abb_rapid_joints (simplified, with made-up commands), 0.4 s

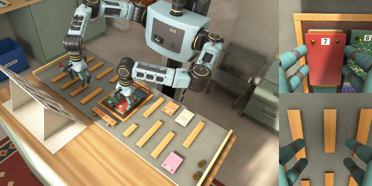R joints 107 38 -110 79 105 -83 128, 554 -217 92, 0 0 -100, 0 -100 0, 62, tips 18 -39 131, 19 39 131, -19 39 131, -19 -39 131. L joints 88 20 -88 85 -92 91 -25, 494 38 58, 0 0 -100, 1 -100 0, 53, tips 19 34 131, 19 -35 131, -19 -35 131, -19 35 131. Torso joints 655. Base. Camera 1044 506 862, -57 -40 -71, -63 78 6
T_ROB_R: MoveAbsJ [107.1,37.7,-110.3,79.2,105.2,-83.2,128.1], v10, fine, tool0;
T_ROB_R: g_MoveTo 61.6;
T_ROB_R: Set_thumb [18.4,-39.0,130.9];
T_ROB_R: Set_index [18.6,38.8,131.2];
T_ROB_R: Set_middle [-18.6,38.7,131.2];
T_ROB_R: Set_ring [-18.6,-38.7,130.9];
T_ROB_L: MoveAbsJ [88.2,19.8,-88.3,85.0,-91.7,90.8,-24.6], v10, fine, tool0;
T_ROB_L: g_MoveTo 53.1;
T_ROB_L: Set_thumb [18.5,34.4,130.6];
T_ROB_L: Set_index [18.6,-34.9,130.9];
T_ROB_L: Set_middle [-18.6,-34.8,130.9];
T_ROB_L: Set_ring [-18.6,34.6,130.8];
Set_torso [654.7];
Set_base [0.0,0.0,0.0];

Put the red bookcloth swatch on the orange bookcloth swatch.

T_ROB_R: g_MoveTo 61.9;
T_ROB_R: Set_thumb [18.4,-39.2,130.9];
T_ROB_R: Set_index [18.6,38.4,131.1];
T_ROB_R: Set_middle [-18.6,38.3,131.2];
T_ROB_R: Set_ring [-18.6,-39.1,130.9];
T_ROB_L: MoveAbsJ [87.3,19.8,-89.0,84.9,-92.5,89.7,-24.6], v30, fine, tool0;
T_ROB_L: g_MoveTo 38.2;
T_ROB_L: Set_thumb [18.5,28.5,130.6];
T_ROB_L: Set_index [18.6,-24.8,129.9];
T_ROB_L: Set_middle [-18.6,-24.8,129.9];
T_ROB_L: Set_ring [-18.6,25.6,129.8];
Set_base [-0.1,0.0,0.0];
